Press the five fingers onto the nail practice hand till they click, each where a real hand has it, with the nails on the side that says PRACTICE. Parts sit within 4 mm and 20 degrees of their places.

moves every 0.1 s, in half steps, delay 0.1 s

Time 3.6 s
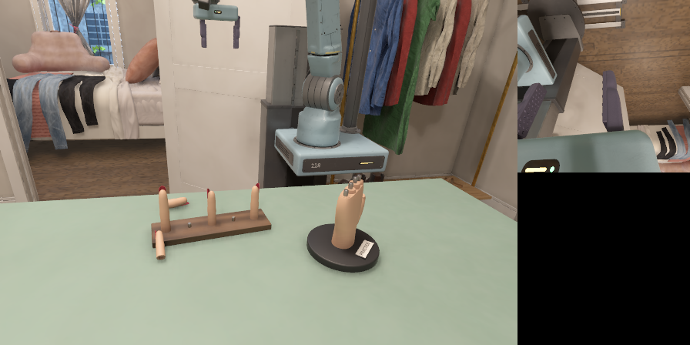C523 R471507466500600500406500467072e542440502

hold
R499506490
R498516472498500500493
R494530445
R492542423498500500495
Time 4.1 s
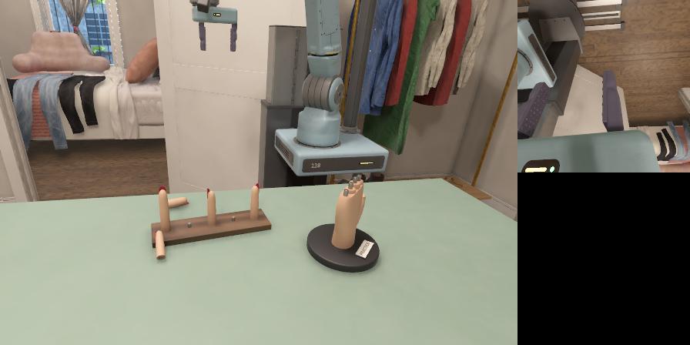C523 R470512457500600499406500467063e540442498

R490550411496500498500
R493554407496500498495
R491554405496500500500
R491554405494500500496
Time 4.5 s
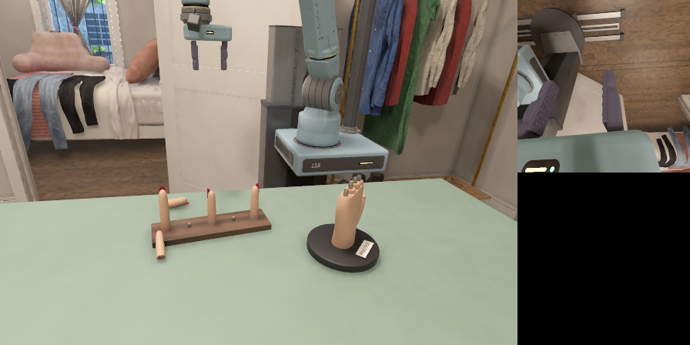C523 R468523437501600497406500467053e533447484

R491552407
R493552405496502500495
R493552405496502500500
R491552409494500498496
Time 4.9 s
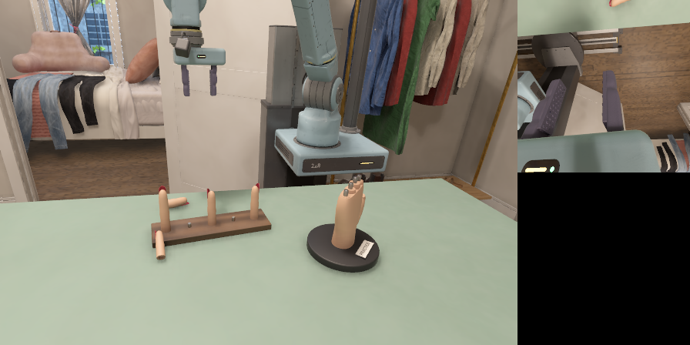C523 R466533420502600494405500468046e526456470

R491552407
R491552405494500500495
R491554405494500500500
R489554405494500500496e468568444
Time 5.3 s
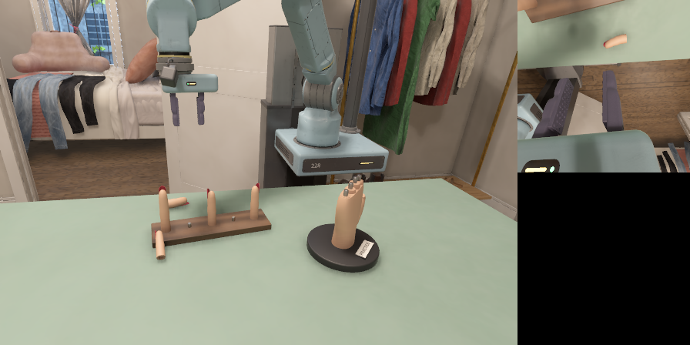C523 R464545399503600491405500468037e520468456

R491552407496500500500e468572446
R491552407496500500495
R491552405496500500500
R491552407494500500500
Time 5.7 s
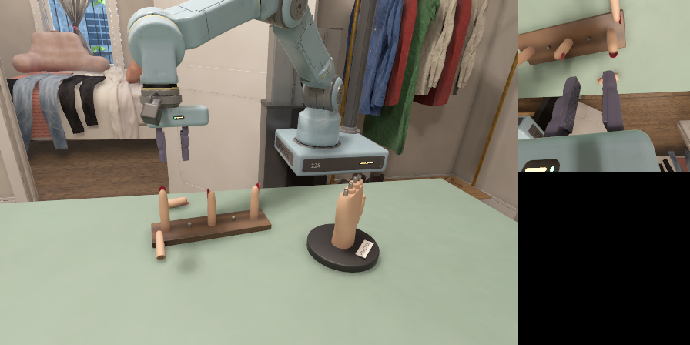C523 R462556379504599489405500468028e514486444

R492560419
R495570437496500500500
R497566460
R499550480498500500497
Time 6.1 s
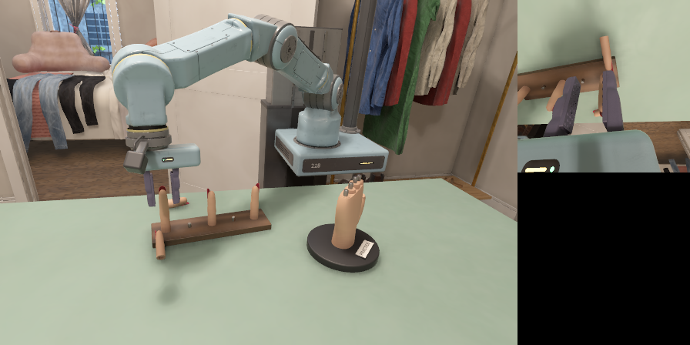C523 R461570366505599487405500468028e509505435

R500528494
R500512500
hold
hold
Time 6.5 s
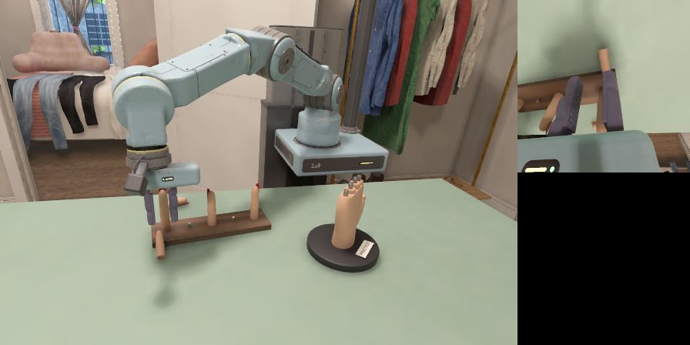C523 R461574365505599486405500468025e509508434

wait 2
R498508498
R496520498
R492534497502502502500
R492544495
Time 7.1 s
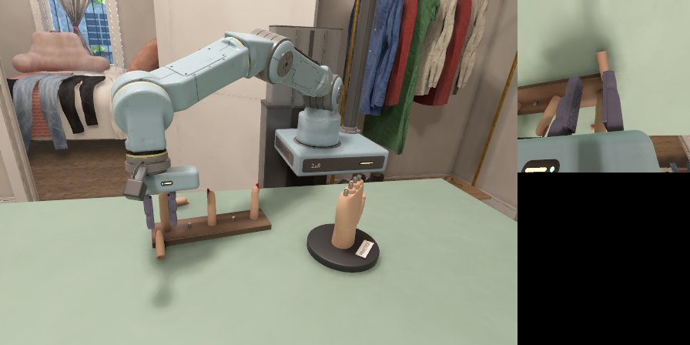C523 R460577364504599486405499469025e508511434

R494550494
R496548496
R500542496
R502534496
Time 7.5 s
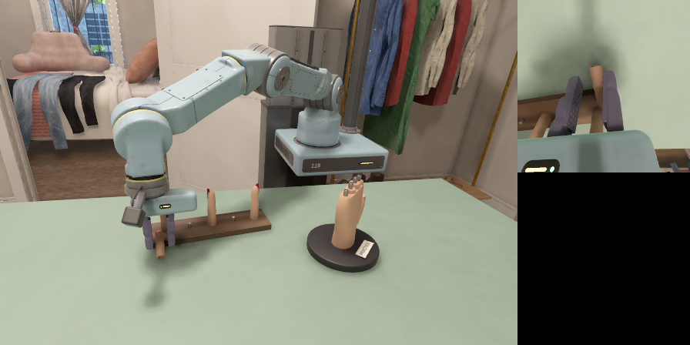C523 R459588363503599487405499469025e507518432

R502522496
R502512498500500500494
R504506500
hold
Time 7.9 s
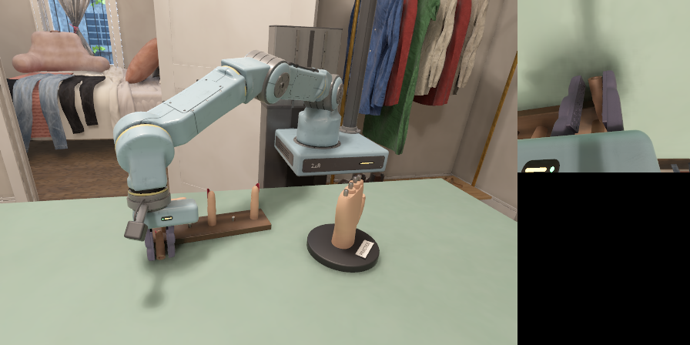C523 R460591363504599487405499469019e507520432

hold
hold
R500500500500500500481
hold
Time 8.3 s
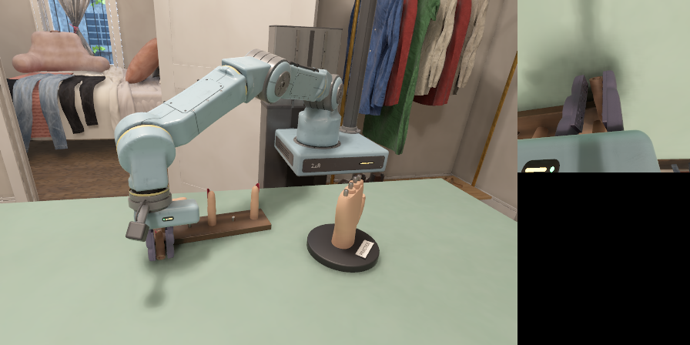C523 R460591363503599487405499469014e507519432

hold
hold
hold
hold
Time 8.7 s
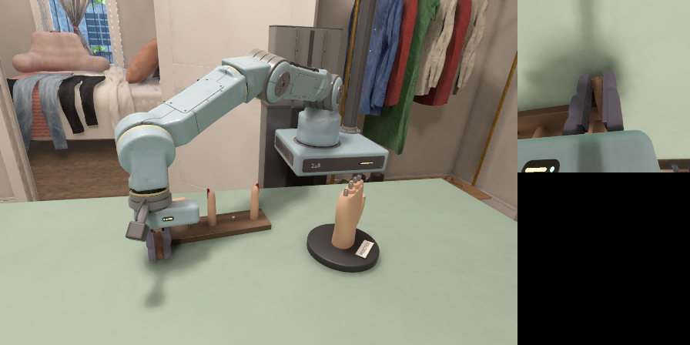C523 R460591363503599487405499469013e507519432

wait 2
R500494500498504500500
R502490496494510500500
R507490484488518499500
R512496475484524499500
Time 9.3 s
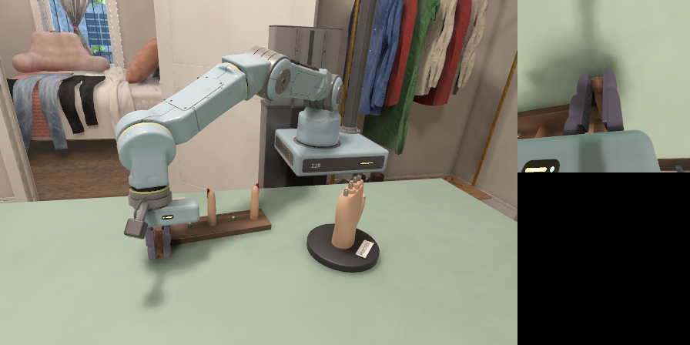C523 R461590362503599483403498474013e508516432

R514500471482528499500
R514500471480528501500
R514498469480528501500
R514498469480528499500
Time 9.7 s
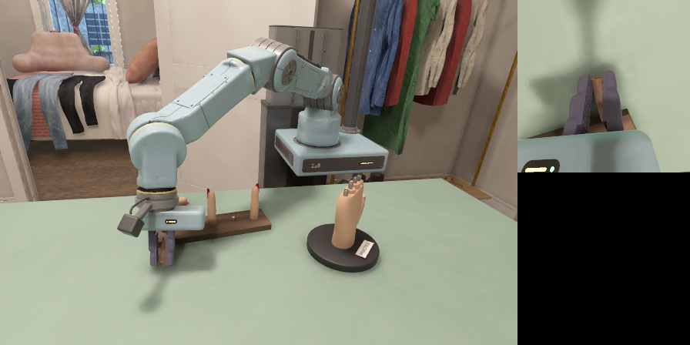C523 R464589355497595468400497498013e512511431

R512500471482528499500
R514500471482528499500
R514500471482526499500
R510502475482526499500
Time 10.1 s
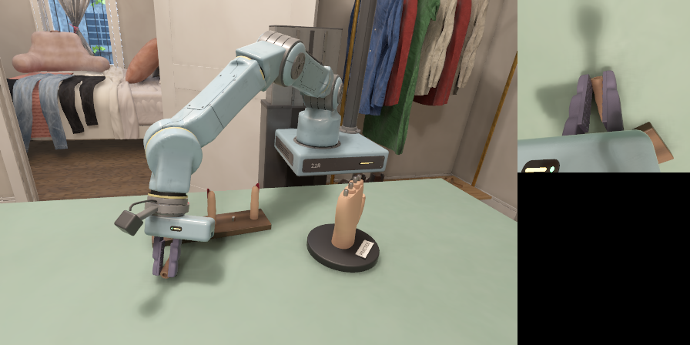C523 R467590349492590458401498516013e516509430

R505506484486518499500
R502508494492510501510
R498506500
hold
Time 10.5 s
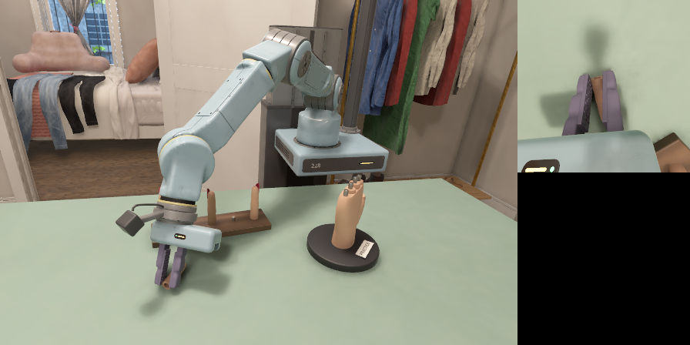C523 R467591347486587452404500528021e518509429

R496500502
R496500502
hold
hold
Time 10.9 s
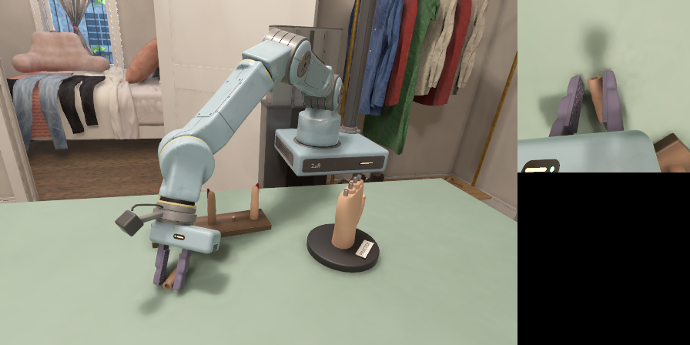C523 R467591347486587452404500528023e517509430

hold
R500496504494500500500
R501490510486500503503
R503490518480500505500
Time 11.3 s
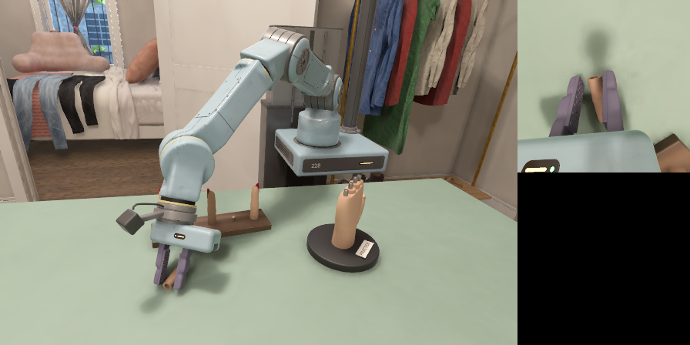C523 R467590348485584448404501528025e516506432

R506496523475498506500
R505502516484498505500
R504506506494500502492
R508510499
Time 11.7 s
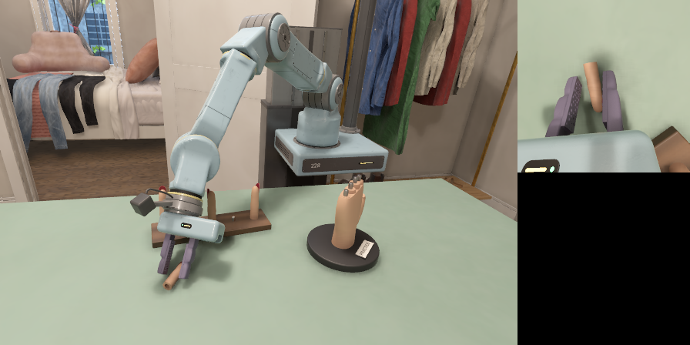C523 R468590351483577438404501527024e507500439

R504504500
hold
hold
R500502500500500500482
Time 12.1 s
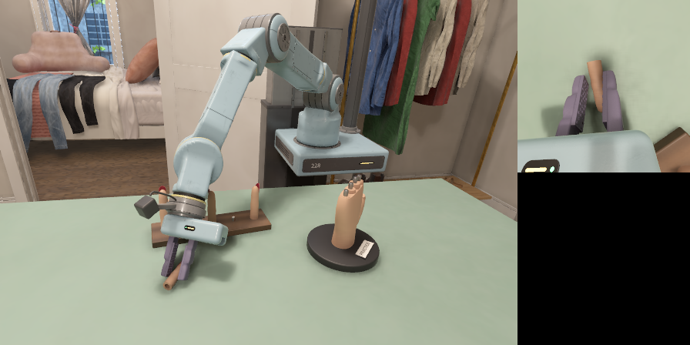C523 R469591351483577438404501527018e507500439

hold
hold
hold
R498500500
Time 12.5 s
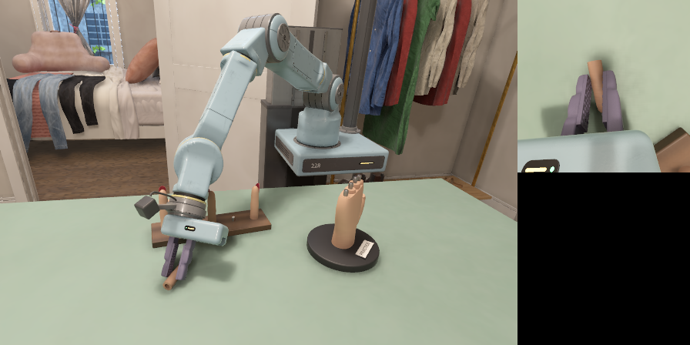C523 R469591351483577438404501527014e507500439

hold
hold
hold
R500490500
R502478500500496504500
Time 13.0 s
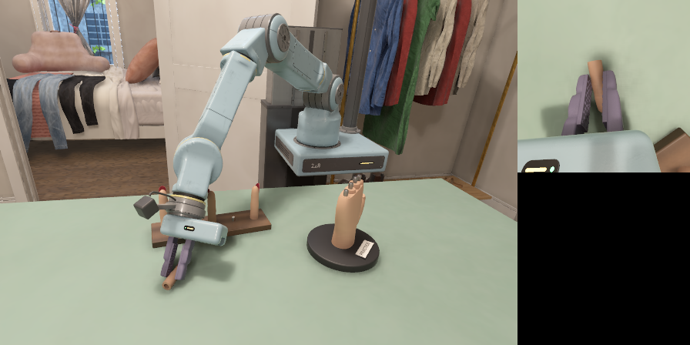C523 R469590351483577438404501527014e507500439

R508460501503488512500
R514450503507478521500
R520452503508474525500
R522460506508474527500
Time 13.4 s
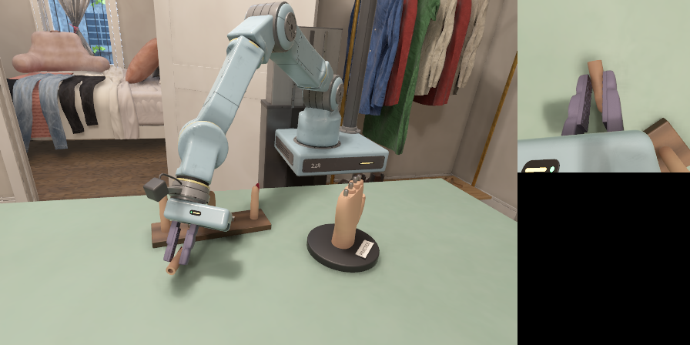C523 R471581351482577438402487513014e511493441

R526468506508474527500
R526472506508474527500
R526472506508474527500
R526470506508474527500
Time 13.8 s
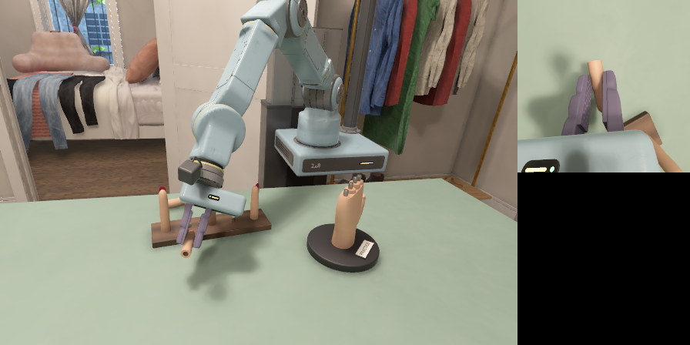C523 R477574353478576439406467492014e517485442

R528470506508474527500
R526470506508474527500
R528472506508474527500
R526472506508474527500
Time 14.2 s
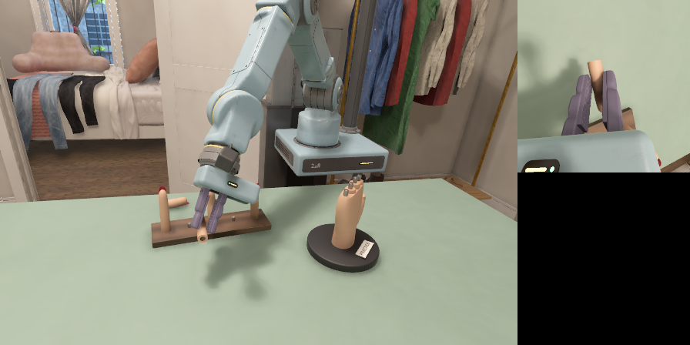C523 R483568354475575439418450472014e523479444

R528470504508472527500
R528472506508472527500
R526472506508474527500
R526472506508476527500
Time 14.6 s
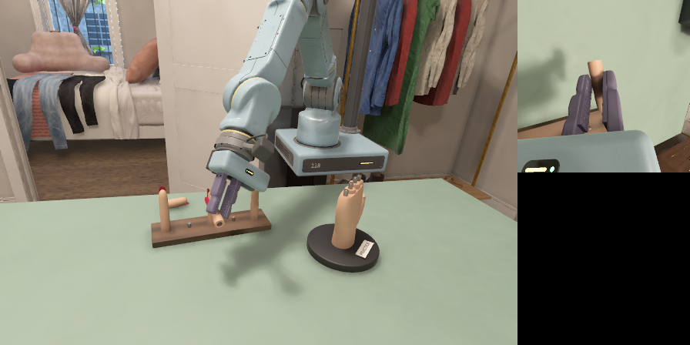C523 R488561355473574438437438453014e529474446

R528470504508474525500
R526470506508474525500
R526472506508474527500
R528472504506474527500
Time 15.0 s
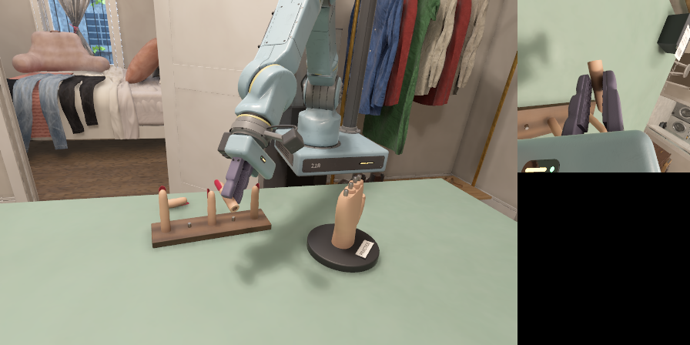C523 R494555357471572437461431439014e536469448

R528472506506474527500
R526472506508474527500
R528472506508474527500
R530476506508474527500
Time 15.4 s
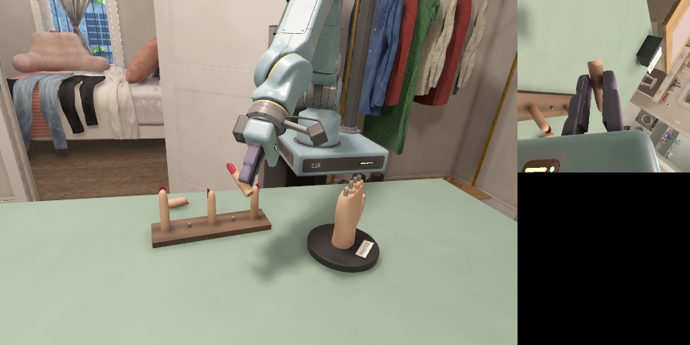C523 R500549358470570435488429430014e542464451

R532480506508474527500
R534486506508474527500
R534490506508474527500
R535494509508474527500
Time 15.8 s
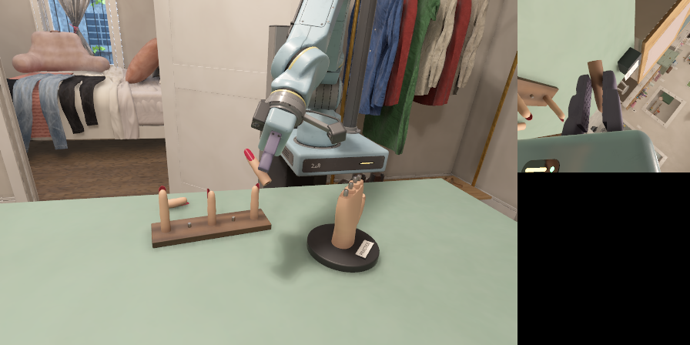C523 R507545359469567433517434426014e549461453

R540496507508472527500
R540498507506474527500
R539500509508474527500
R541500509508474527500
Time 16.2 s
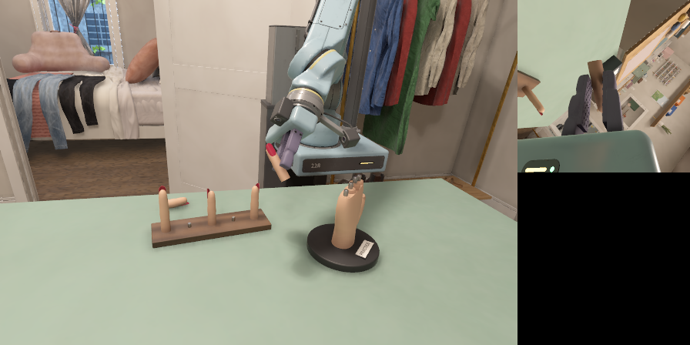C523 R516545361470565430544445429014e557460454

R537500509508474527500
R538500507508474527500
R540500507506474527500
R541500509506474527500
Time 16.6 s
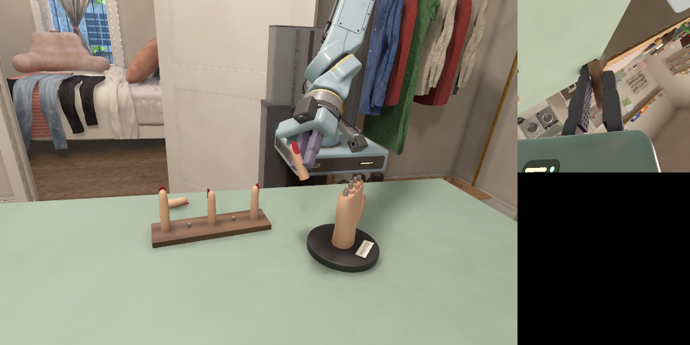C523 R525545363471563428569462439014e565459455

R539500509508474527500
R539500509508472527500
R539500509508472527500
R541502509508474527500
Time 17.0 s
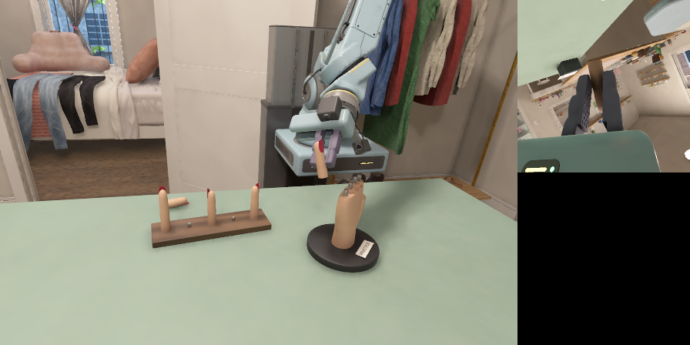C523 R533545365474562426585479452014e573458457

R544510507508474527500
R544516507506476525500
R536518507505480518500
R526514506503486512500
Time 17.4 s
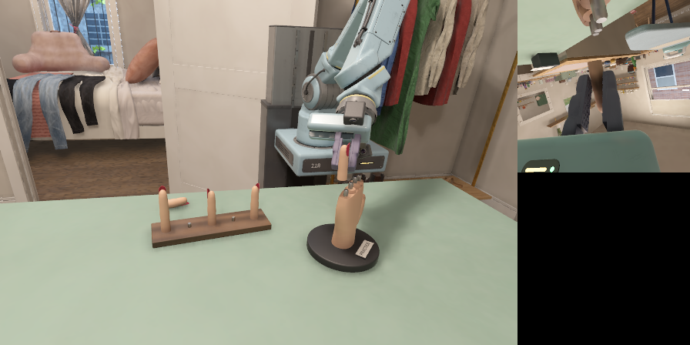C523 R542548367477562425595498469014e581460458

R512508503502494506500
hold
hold
hold
R500502500
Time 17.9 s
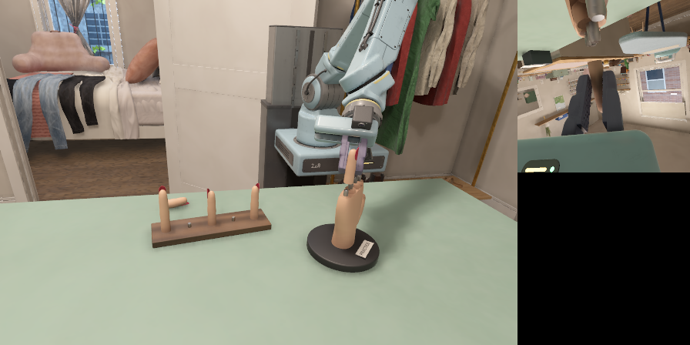C523 R543549367476561425595499470014e583461457

R502506502
R502510502500502502500
R502512500
R500512500500502500500
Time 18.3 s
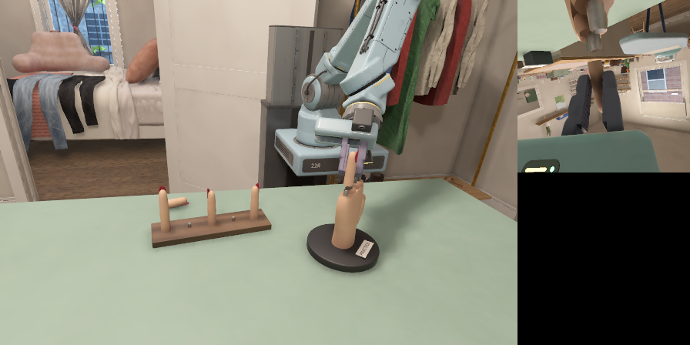C523 R544551367475561425595500469014e585462456

R498512502
R500512502
R502508502
hold
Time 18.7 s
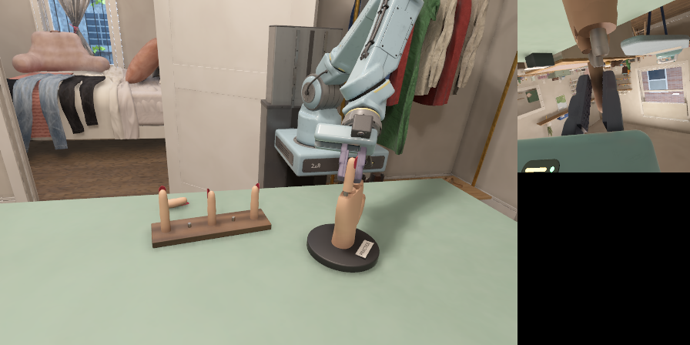C523 R544552367475561425595500468014e586463455

R500504502
R498504502502502500500
hold
R500504498
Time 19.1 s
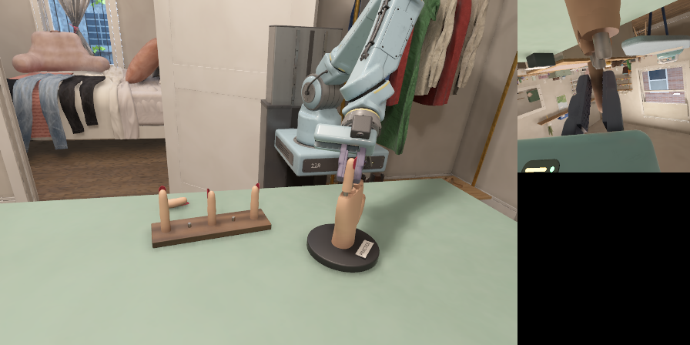C523 R543553368474562426595500468014e587464455

R502506498e506506494
R500508500e508508495
R500510500
R500512500
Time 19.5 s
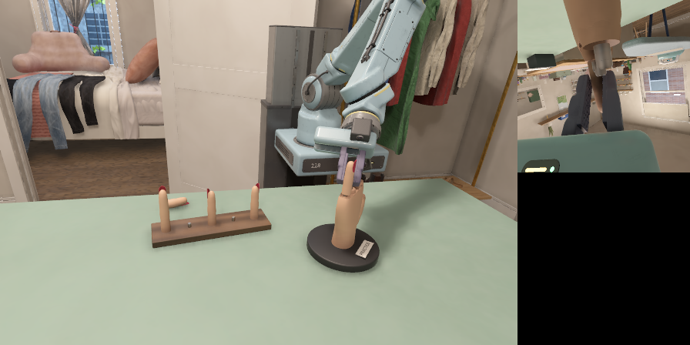C523 R543555368474562425595500468014e588465454

R500512500
R500514500
R500518500
R500524500
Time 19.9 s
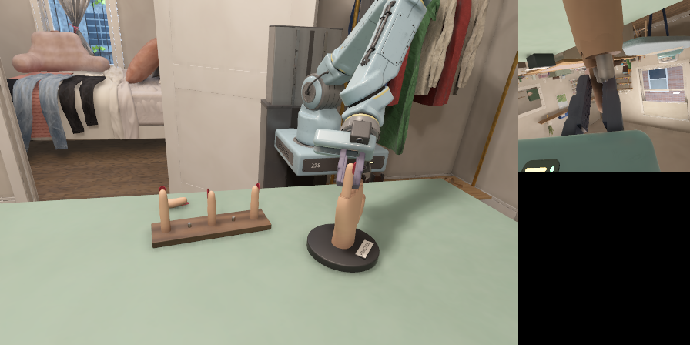C523 R543555368474560425595500468014e589466453

R502526500
R500502498502500498500
hold
hold
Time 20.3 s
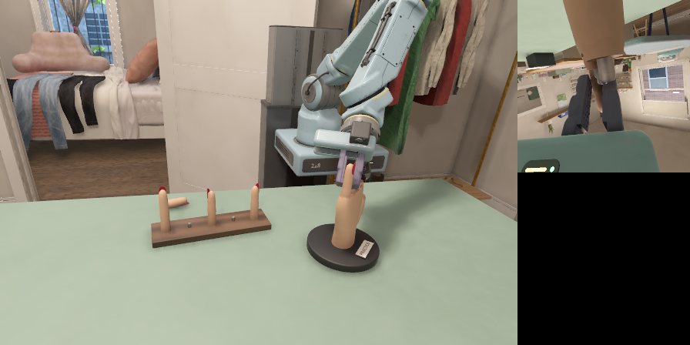C523 R543555368474560425595500468014e588466454

hold
hold
hold
R502500500502500498500
R502498500
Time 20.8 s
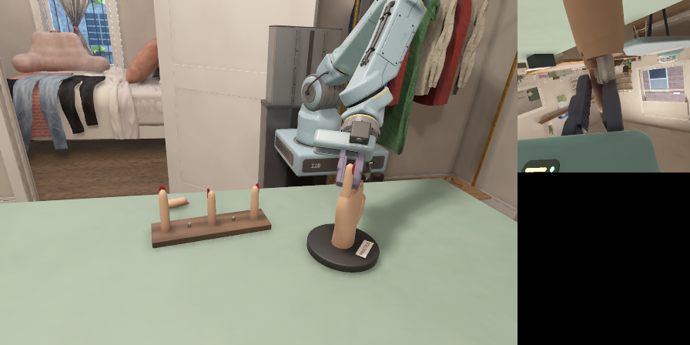C523 R543555368474561425595500468014e588466454

hold
hold
R502498500500498500510
R502498500500498500506
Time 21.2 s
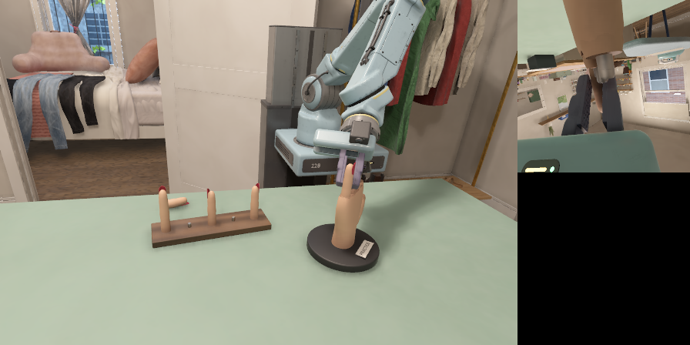C523 R543555368475561425595500468015e588465454

hold
hold
R502498504502502500500
R507490513502504500500
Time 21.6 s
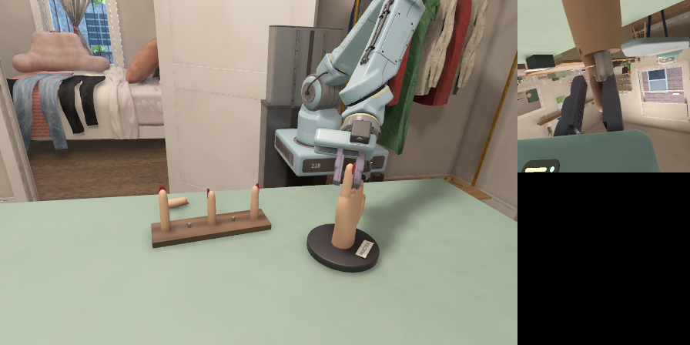C523 R544555368475562425595500468020e588465454

R508480527502508498500
R501470540502512496500
R476472548504514496504
R438486548504518496500
